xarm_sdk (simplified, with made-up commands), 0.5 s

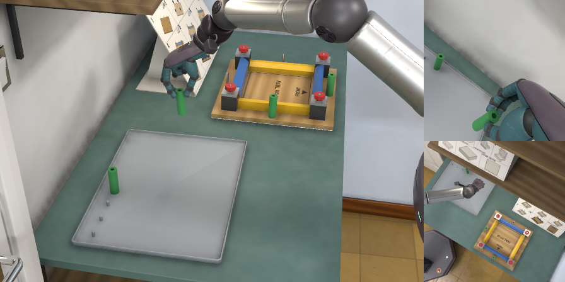R 697 -259 991, 0 0 -100, 100 3 0, 13, tips 15 34 123, 24 63 125, 6 61 124, -10 43 56, -22 42 51. Base. Camera 401 1027 1755, 14 -81 -57, -99 -17 0
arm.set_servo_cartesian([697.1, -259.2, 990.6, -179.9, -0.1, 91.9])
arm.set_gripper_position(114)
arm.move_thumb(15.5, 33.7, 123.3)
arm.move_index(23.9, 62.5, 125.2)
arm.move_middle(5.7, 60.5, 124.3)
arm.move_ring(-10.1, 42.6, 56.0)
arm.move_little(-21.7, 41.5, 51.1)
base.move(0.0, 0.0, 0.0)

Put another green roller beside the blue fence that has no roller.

arm.set_servo_cartesian([684.4, -292.6, 975.7, -179.9, -0.2, 92.1])
arm.set_gripper_position(4)
arm.move_thumb(17.3, 50.5, 116.9)
arm.move_index(22.3, 52.2, 122.0)
arm.move_middle(5.5, 52.7, 121.0)
arm.move_ring(-10.7, 42.2, 56.4)
arm.move_little(-21.2, 41.5, 51.1)
base.move(0.0, -0.2, 0.0)
